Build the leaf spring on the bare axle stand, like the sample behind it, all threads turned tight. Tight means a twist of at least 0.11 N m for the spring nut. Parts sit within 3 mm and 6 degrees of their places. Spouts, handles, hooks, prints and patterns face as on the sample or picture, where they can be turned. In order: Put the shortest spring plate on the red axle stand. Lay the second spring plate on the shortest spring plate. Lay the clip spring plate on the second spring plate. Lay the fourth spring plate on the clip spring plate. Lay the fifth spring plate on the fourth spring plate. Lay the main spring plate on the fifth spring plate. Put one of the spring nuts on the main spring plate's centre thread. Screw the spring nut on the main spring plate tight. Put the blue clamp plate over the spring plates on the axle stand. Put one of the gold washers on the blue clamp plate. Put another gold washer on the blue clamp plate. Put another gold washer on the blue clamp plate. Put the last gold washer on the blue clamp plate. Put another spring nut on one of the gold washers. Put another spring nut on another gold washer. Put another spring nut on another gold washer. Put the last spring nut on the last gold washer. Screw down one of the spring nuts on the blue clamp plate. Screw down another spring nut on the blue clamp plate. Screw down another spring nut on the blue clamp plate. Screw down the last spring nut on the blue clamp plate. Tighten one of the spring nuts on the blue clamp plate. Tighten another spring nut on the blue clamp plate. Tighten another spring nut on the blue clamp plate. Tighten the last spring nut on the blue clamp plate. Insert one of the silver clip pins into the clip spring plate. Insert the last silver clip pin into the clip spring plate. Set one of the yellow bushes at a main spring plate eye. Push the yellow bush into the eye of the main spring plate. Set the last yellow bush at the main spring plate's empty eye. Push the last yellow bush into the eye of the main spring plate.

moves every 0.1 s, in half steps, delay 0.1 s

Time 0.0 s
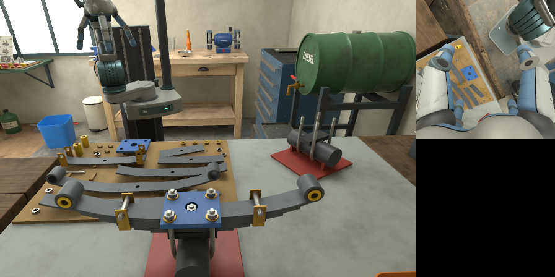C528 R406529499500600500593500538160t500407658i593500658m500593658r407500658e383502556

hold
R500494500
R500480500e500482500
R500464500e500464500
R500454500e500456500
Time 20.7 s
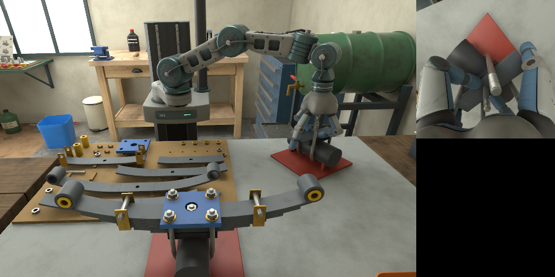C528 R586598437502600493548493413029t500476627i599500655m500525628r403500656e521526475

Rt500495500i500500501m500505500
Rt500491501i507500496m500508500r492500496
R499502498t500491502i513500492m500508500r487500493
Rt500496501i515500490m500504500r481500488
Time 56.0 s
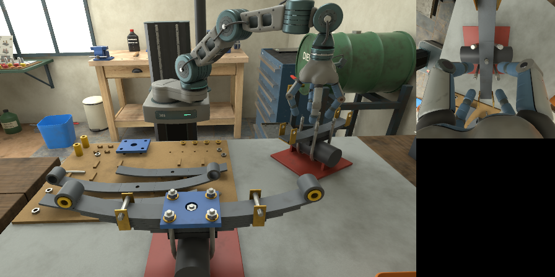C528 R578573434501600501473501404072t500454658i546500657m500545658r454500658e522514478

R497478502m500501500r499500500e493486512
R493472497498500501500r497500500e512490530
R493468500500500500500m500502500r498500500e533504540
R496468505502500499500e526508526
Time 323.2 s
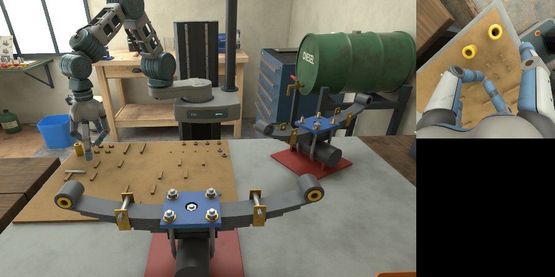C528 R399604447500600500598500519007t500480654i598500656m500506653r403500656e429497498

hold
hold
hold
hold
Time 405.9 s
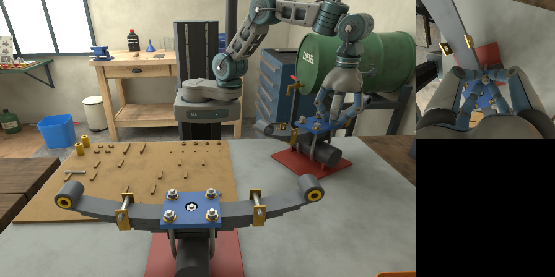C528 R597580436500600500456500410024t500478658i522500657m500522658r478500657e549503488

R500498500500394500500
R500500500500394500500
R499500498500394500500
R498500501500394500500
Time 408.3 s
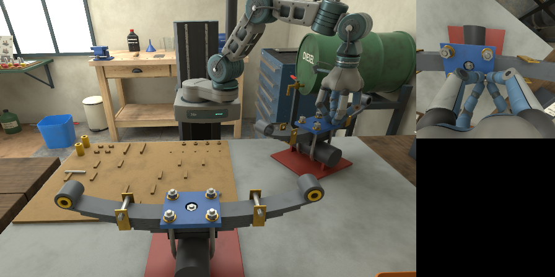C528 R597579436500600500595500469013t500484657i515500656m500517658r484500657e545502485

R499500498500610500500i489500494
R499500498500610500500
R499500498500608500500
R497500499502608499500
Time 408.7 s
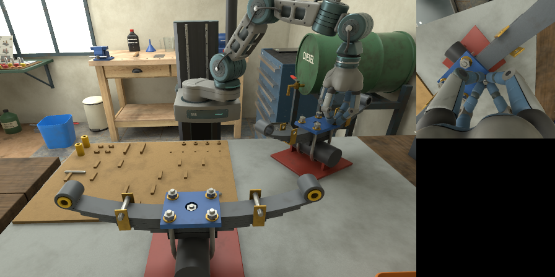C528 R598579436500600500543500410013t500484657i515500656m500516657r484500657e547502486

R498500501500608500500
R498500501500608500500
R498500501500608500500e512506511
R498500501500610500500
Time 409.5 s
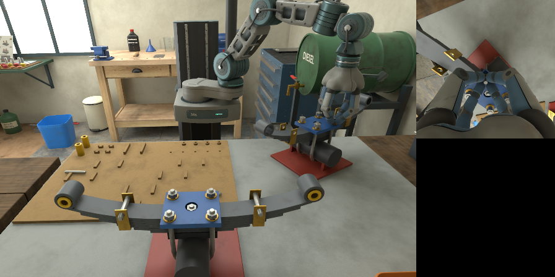C528 R597579436500600500408500460009t500486656i514500656m500514656r487500656e550504490

R500508500503608501500t500503499i496500498m500494497r502500499
R500508500503610501500t500504498m500493496r502500499
R500508500501602502500i494500497r504500498
R500510500500564500500t500505497i493500496m500492495r506500497
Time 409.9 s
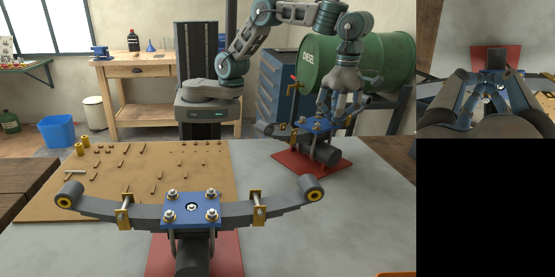C528 R597578436500600500408500538003t500489655i512500654m500511654r488500655e551505490

R500510500500524500500
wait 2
Rt500504499i495500498m500494497r505500498
R500508500t500501499i498500499m500498499r502500499
Rt500499500i501500500m500501500r499500500
Rt500497500i503500500m500503500r497500500
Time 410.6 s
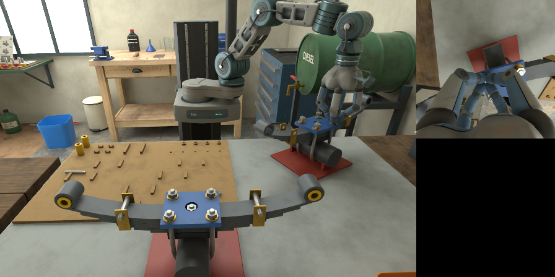C528 R597578436501600500417501556004t500488655i512500654m500511654r488500655e552505491

Rt500497500i503500500m500503500r496500500
Ri503500500r497500500
Rt500498500m500502500
Rm500502500
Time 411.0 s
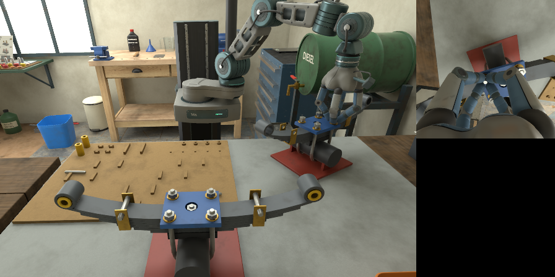C528 R597579435500600500417500556010t500485654i515500654m500514654r484500655e552505491

R501502502
R501498502t500499501m500502501
R500490500
R500476500m500500501
R500468500t500498501i501500501m500502501r498500501
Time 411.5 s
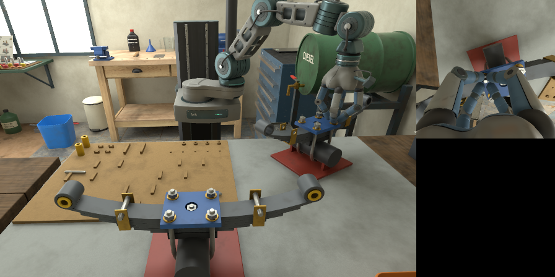C528 R597578436500600500417500555014t500483655i516500654m500516655r484500655e552505491

R500476500t500497501i503500502m500503502r496500502
Rt500496501i504500502m500504502r496500502
Rt500497501i504500502m500504502r496500502
Rt500498501i503500501m500503501
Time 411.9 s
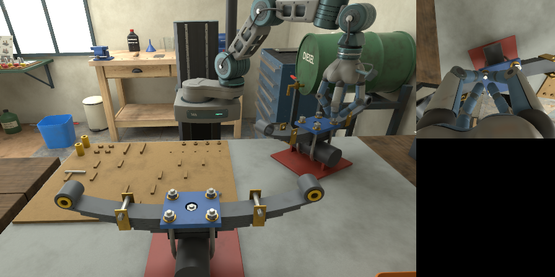C528 R597574436500600500417500555020t500480656i519500656m500519656r481500656e551505491

Ri503500501
Rt500499501
Rm500501500r499500500
hold
R497500499500498500500
R496500498500486500500
R492500495500470500500
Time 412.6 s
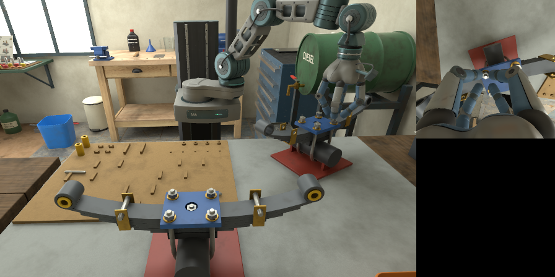C528 R597574436500600500416500554024t500478658i522500657m500522657r478500657e551505491

R491500497500438500500
R490500495500408500500e496498498
R490500495500394500500
R492500495500392500500
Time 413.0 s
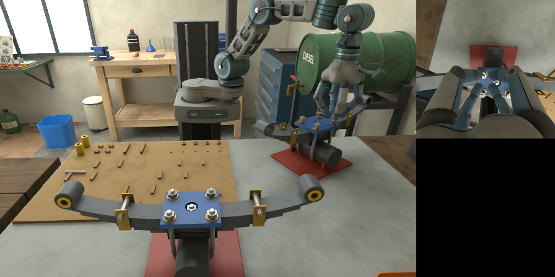C528 R596574435500600500401500514024t500478658i522500657m500522657r478500657e550504490

R491500494500392500500
R490500495500392500500
R491500497500392500500
R491498497500392500500
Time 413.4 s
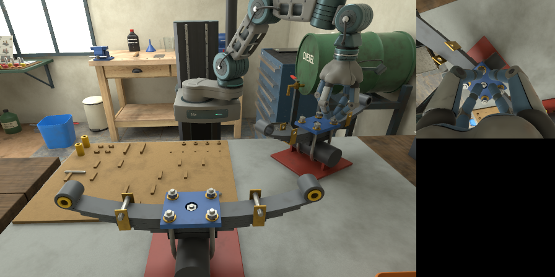C528 R594574434500600500421500439024t500478658i522500657m500522657r478500657e548503489

R488500493500392500500
R486500490500394500500
R485500491500394500500
R485500491500392500500
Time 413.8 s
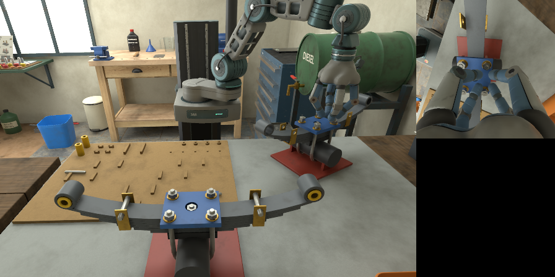C528 R591574432500600500499500400024t500478658i522500657m500522657r478500657e544501486

R486500493500392500500
R486498493500392500500
R483500492500392500500e487498491
R483500492500392500500e487498491
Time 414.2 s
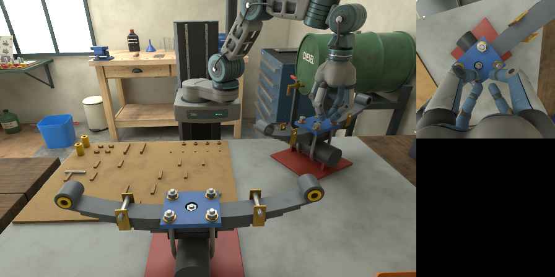C528 R588574430500600500571500430024t500478658i522500657m500522657r478500657e540500484

R486500493500392500500e485498488
R486500493500392500500e484498486
R488500493500392500500e487498487
R492498495500392500500
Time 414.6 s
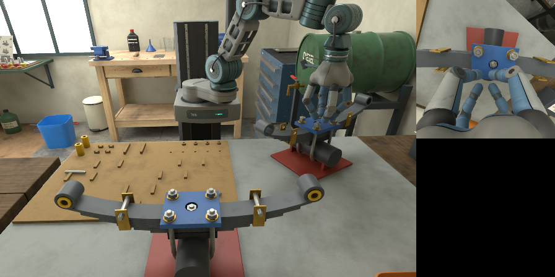C528 R585574429500600500600500492024t500478658i522500657m500522657r478500657e537499483

R492500495500392500500
R491500497500392500500
R491500497500392500500
R493500497500392500500
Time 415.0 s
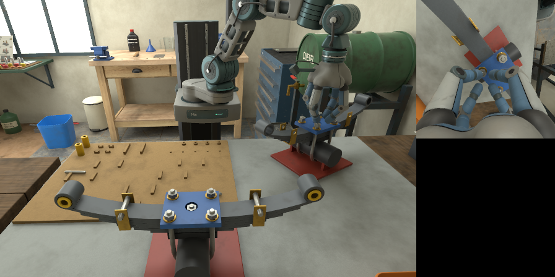C528 R583574428500600500575500566024t500478658i522500657m500522657r478500657e534499480

R492500495500394500500
R492500495500394500500
R492498495499392498500
R492498495499398498500
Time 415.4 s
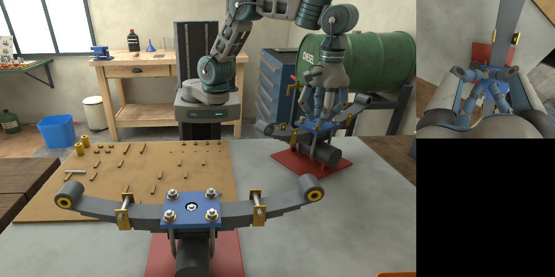C528 R582574427500600501505499600024t500478658i522500657m500522657r478500657e532500478

R495500496500436500500
hold
hold
hold
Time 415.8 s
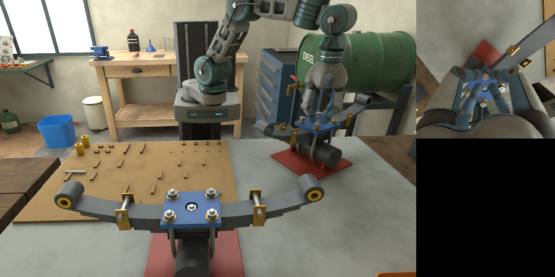C528 R581574426500600500457500591024t500478658i522500657m500522657r478500657e530500476

hold
R500500500500500500500
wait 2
R501516502500490500500
R501532502500482500500
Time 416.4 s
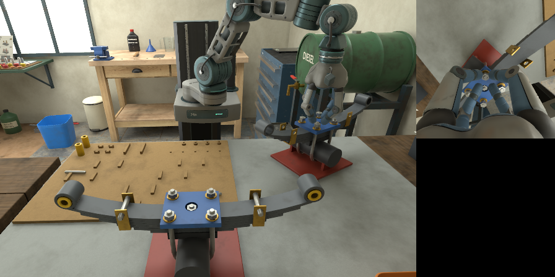C528 R581574426500600500458500591024t500478658i522500657m500522657r478500657e530500476

R500526500500486500500
hold
hold
hold
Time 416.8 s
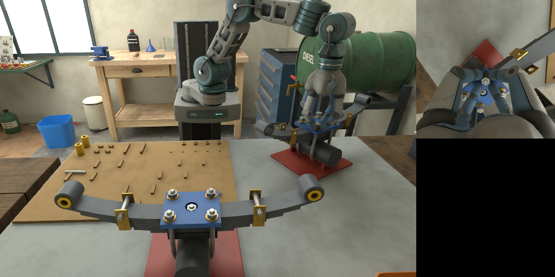C528 R581578426500600500450500586024t500478658i522500657m500522657r478500657e530501476

R500500500500504500500t500506499i496500500m500496500r504500500
R500500500500510500500
R500500500500526500500t500505500i496500500m500496500r504500500
R500500500500544500500t500499500i495500500m500496500r505500500
